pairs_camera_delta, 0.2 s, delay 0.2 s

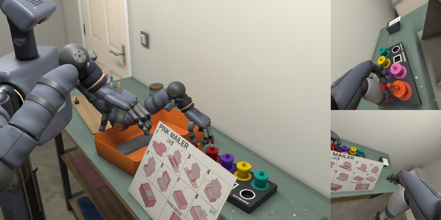R -108 46 954, 2 90 44, 100 -1 -2, 96, tips 15 -12 123, 21 106 124, 4 106 125, -13 107 122, -28 104 102. L 132 125 1429, 3 90 43, -88 -18 44, 24, tips 14 -28 124, 24 -66 125, 6 -66 125, -10 -41 61, -22 -40 56. Base. Camera 1783, -2 -90 -44

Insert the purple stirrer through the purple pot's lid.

R: position x=+0 y=+0 z=+0 | L: position x=+7 y=-59 z=+42 rotation rx=-0.3 ry=-6.4 rz=-2.8 grip=+1 thumb thumb_x=+0 thumb_y=+0 thumb_z=+0 index index_x=+0 index_y=+0 index_z=+0 middle middle_x=+0 middle_y=+0 middle_z=+0 ring ring_x=+0 ring_y=+1 ring_z=+6 little little_x=+1 little_y=+1 little_z=+2 | base forward=+0 left=+0 turn_left=+0.0
